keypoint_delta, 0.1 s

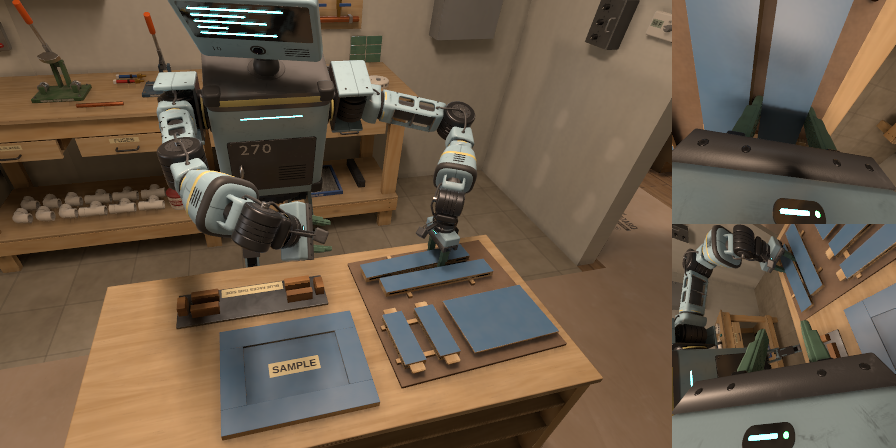R -6 560 665, 56 58 60, 8 68 -73, 46. L 334 835 901, 0 100 0, -30 0 95, 55. Base. Camera 869, 2 62 78, 100 -3 0

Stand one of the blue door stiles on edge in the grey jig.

R500500500 L497472499504501489496499508 B500500500
